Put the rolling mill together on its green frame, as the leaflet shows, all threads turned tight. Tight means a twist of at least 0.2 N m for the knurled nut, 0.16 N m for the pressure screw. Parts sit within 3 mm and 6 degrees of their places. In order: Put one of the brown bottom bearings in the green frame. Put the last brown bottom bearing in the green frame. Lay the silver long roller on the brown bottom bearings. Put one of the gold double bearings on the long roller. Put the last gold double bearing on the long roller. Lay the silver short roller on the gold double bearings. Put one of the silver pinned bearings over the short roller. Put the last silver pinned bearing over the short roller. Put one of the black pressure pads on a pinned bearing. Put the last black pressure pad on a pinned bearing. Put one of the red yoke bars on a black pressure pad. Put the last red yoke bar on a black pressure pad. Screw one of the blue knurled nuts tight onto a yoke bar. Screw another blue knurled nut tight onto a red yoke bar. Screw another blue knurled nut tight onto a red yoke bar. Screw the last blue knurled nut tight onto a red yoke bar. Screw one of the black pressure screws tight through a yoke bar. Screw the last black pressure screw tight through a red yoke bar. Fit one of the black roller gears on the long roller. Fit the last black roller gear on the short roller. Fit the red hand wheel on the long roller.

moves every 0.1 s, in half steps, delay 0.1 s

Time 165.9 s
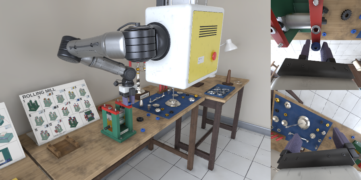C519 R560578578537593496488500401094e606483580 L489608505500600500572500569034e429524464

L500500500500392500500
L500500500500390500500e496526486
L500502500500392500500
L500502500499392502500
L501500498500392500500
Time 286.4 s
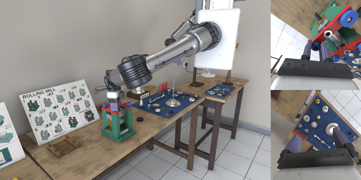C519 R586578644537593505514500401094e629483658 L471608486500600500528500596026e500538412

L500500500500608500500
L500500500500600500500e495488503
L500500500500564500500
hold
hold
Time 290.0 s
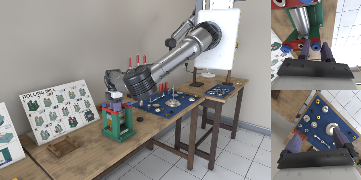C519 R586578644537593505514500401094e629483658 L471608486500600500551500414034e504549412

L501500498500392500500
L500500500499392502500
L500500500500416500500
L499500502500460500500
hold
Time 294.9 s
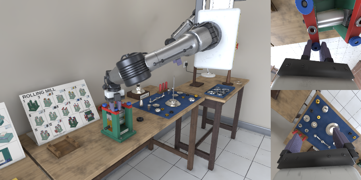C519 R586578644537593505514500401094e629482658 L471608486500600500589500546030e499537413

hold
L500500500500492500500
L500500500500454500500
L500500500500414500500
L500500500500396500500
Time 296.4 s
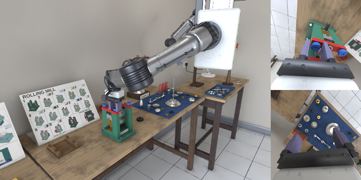C519 R586578644537593505514500401094e629482658 L471608485500600500411500546034e501541412

L500500500500392500500e502506501
L500500500500392500500
L500500500500392500500
L500500500500392500500
L500500500500390500500
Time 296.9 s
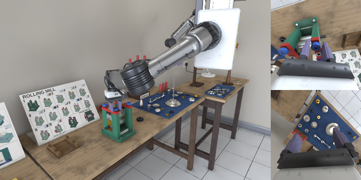C519 R586578643537593505514500401094e629482658 L471608486500600500415500448034e502544412

L500500500500390500500e502506501
L500500500500392500500
L500500500500392500500
L502500501500392500500
L502500501500392500500
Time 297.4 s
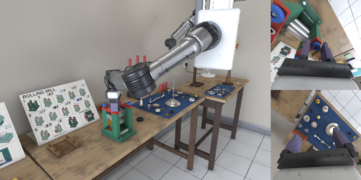C519 R586578643537593505514500401094e629483658 L471608485500600500501500400034e504547412

L500500500502392501500
L498500499502392501500e504508499
L500500500500392500500
L500500500500392500500
L500500500500398500500
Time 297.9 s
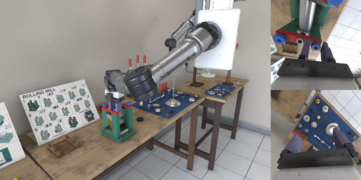C519 R586578643537593505514500401094e629483658 L471608486500600500586500449034e505550412

L500500500500436500500
hold
hold
L500500500500500500466
hold
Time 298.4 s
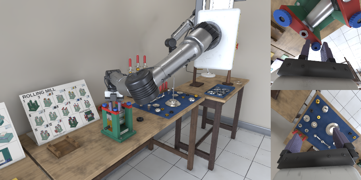C519 R586578644537593505514500401094e629483658 L471608486500600500600500496034e506552412

hold
hold
hold
hold
L500500500500508500500
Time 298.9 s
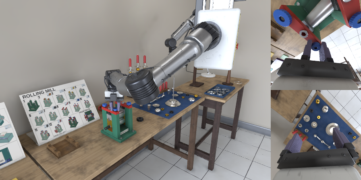C519 R586578644537593505514500401094e629483658 L471608486500600500600500496026e506552412

L500500500500546500500
L500500500500586500500e492484500
L500500500500604500500
L500500500500608500500
L500500500500610500500
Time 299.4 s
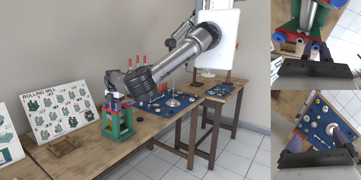C519 R586578643537593505514500401094e629483658 L471608486500600500584500445026e505550412

L500500500500608500500
L500500500500608500500
L500500500500608500500e491482502
L500500500500608500500
L500500500500608500500
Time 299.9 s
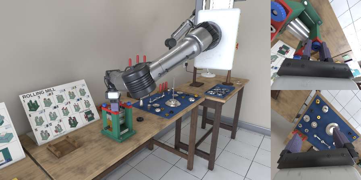C519 R586578643537593505514500401094e629483658 L471608486500600500486500401026e504547412

L500500500500608500500
L500500500500608500500
L500500500500608500500
L500500500500608500500
L500500500500610500500
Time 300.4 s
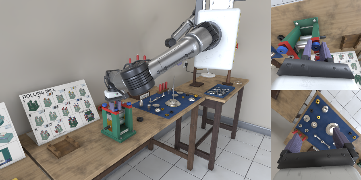C519 R586578644537593505514500401094e629483658 L471608486500600500408500460026e502544412

L500500500500610500500e494486500
L500500500500608500500
L500500500500606500500
L500500500500608500500
L500500500500608500500
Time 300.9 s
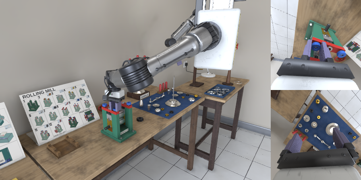C519 R586578644537593505514500401094e629483658 L471608486500600500419500558026e501541412

L500500500500608500500
L500500500500608500500e495488503
L500500500500608500500
L500500500500608500500
L500500500500610500500
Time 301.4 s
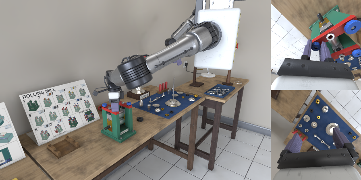C519 R586578644537593505514500401094e629482658 L471608486500600500507500600026e500539413

L500500500500610500500
L500500500500610500500
L500500500500602500500e495490503
L500500500500564500500
L500500500500524500500
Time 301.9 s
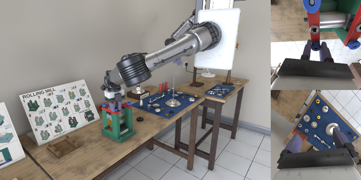C519 R586578644537593505514500401094e629482658 L471608486500600500586500552027e499537413

hold
hold
L500500500500500500510
hold
hold
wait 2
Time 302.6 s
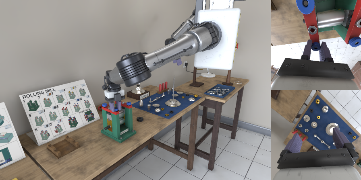C519 R586578644537593505514500401094e629482658 L471608486500600500588500548030e499537413

hold
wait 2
L500468500
L500438500
L498424499
L500430500
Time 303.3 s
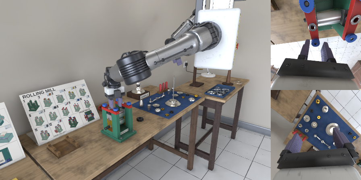C519 R586578644537593505514500401094e629482658 L471602486500600500588500548036e499534412

L500458500
L500486500
hold
hold
B500501499
B501504492
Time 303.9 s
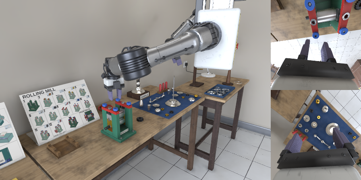C519 R586578644537593505514500401094e629482658 L471592486500600500588500548036e500531410

B503510480
B504517465
B505524451
B506530441
B505534433
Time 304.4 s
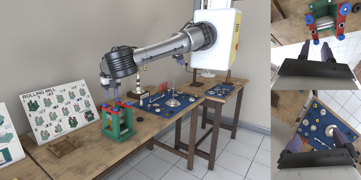C519 R592578641537593502506500400094e638483650 L466592492500600500591500541036e485531416

B504536429
B502537428
B500535431
B499532436
B497528445
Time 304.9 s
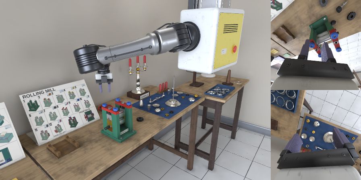C519 R616578623536593492478500402094e662483621 L453592516500600500599500513036e453531436

B496522455
B497515469
B498508483
hold
hold
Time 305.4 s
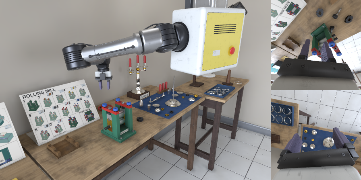C519 R628578610535593486464500407094e673483601 L451592529500600500600500499036e439531449

hold
hold
hold
L517502507500506500500
L535508517498512501507
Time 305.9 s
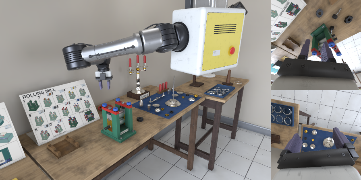C519 R629578610535593486464500407094e673482602 L451592529500600500600500499036e439531449

L549536525496516501500
L556566528496520501513
L558582528498522501500
L555588525498522501504
L551590524495522503500
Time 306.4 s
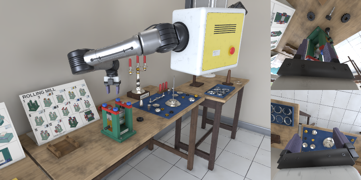C519 R629578610535593486464500407094e673482602 L464604535499600497598501483049e440539461

L549590523496522501500
L546590522496520501500
L540592518496520501500e526544552
L531582514498518501500e519520554
L518566510498514499500e511496553
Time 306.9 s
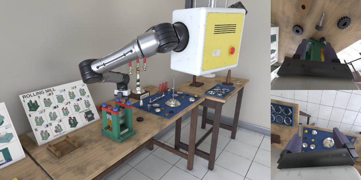C519 R629578610535593486464500407094e673483602 L477630541497600493593500463053e447553476

L505544506500508500500e507492538
L499530502e506500516
L501516498
L501506498
hold
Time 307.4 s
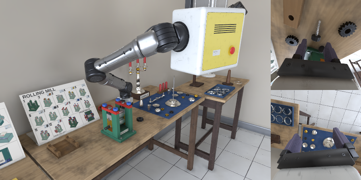C519 R629578610535593486464500407094e673482602 L480642542496600492590500457053e449553484

L500500500
hold
hold
L498516499e503500511
L499532498500502500500e506500521
L500536500e508504521
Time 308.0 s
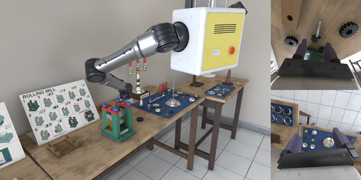C519 R629578610535593486464500407094e673482602 L479644542496600492590500457053e449553485

L500534500e509508517
L500534500e510510516
L500530500e510510516
L500518500
hold
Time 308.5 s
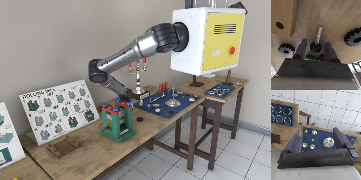C519 R629578610535593486464500407094e673482602 L479653542496600492590500456053e452555490

hold
L500498500500500500460
L499500502500500500460
L499500502500500500460
hold
hold
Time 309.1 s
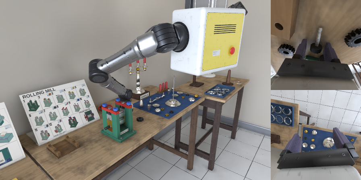C519 R629578610535593486464500407094e673483602 L479653542496600492590500456048e452555490

L500500500500500500460
L500500500500500500465
hold
hold
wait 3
L501472498489498503500
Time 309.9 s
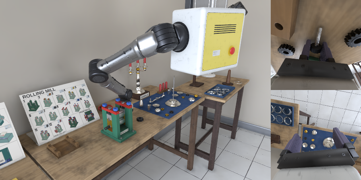C519 R629578610535593486464500407094e673483602 L479653542496600492590500456031e452555490

L499444496480496504500
L497430495473494506500
L499430489466494509500
L500430485462494509500
L499430481462492509500
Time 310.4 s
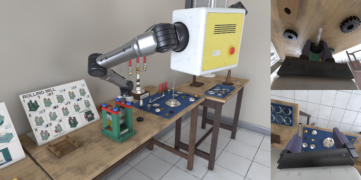C519 R629578610535593486464500407094e673483602 L479638540491595470592496461031e450548494

L499430477464492510500
L500430473463494512500
L499432470463494512500e501470523
L499432468463494512500e502472521
L500432466463494512500e501474517
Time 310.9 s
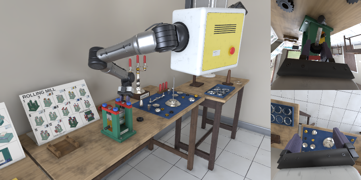C519 R629578610535593486464500407094e673483602 L479619533486578440595493469031e450541501

L502434465463494512500e502466521
L501434463462494514500e503458526
L500434460462494514500e501466517
L500436460463496512500e502458520
L500436458463496512500e503460518
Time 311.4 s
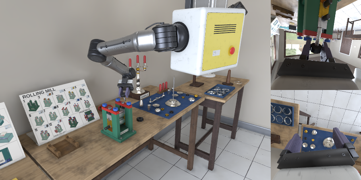C519 R629578610535593486464500407094e673482602 L479601523482552417597495476031e451532506

L501438456464496514500e502464513
L501446454464496514500e507462519
L502470459467496513500e511472524
L502494467474498511500e515492526
L502514480484500506500e513508519
